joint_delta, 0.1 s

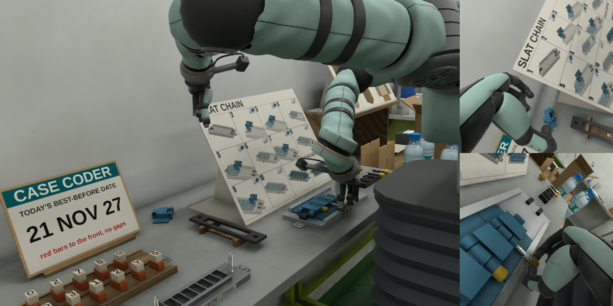R joints 85 1 -101 93 132 -126 -114, 263 17 15, 1 0 -100, 1 -100 0, 3, tips 15 27 90, 16 46 92, 6 38 53. L joints 69 89 -62 117 106 -58 28, 463 268 242, -1 0 -100, -82 57 0, 33, tips 13 -8 92, 13 -70 92, 5 -36 62. Torso joints 310. Base. Camera -141 850 395, 66 -71 -25, -74 -67 -5

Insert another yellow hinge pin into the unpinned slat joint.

R500499501492500498495497t501506498i501495497m500500500 L500500500500500500500501t500501500m500500500 B500500500
